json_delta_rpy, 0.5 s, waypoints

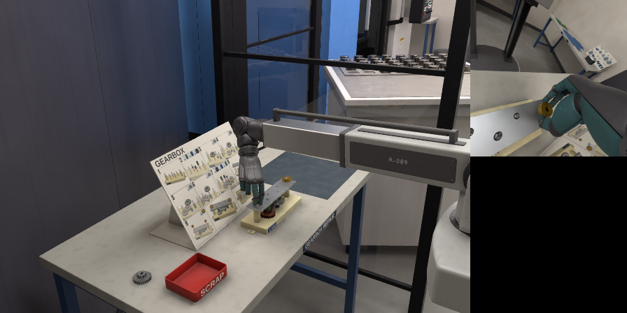R 684 -36 108, 1 0 -100, -66 75 -1, 24, tips 15 28 122, 24 67 122, 6 67 123, -8 29 65, -17 31 56. Base. Camera 22 999 778, 54 -75 -39, -82 -57 -3

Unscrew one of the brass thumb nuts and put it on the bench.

{"arm": {"position": {"x": 0.1, "y": 0.5, "z": 14.4}, "rotation": {"roll": 0.2, "pitch": 0.4, "yaw": 0.0}, "grip": 0.11, "thumb": {"thumb_x": 0.0, "thumb_y": 12.0, "thumb_z": -3.0}, "index": {"index_x": -1.0, "index_y": -5.0, "index_z": 0.0}, "middle": {"middle_x": 1.0, "middle_y": -6.0, "middle_z": -2.0}, "ring": {"ring_x": 0.0, "ring_y": 0.0, "ring_z": -2.0}, "little": {"little_x": 0.4, "little_y": 0.0, "little_z": 0.6}}}
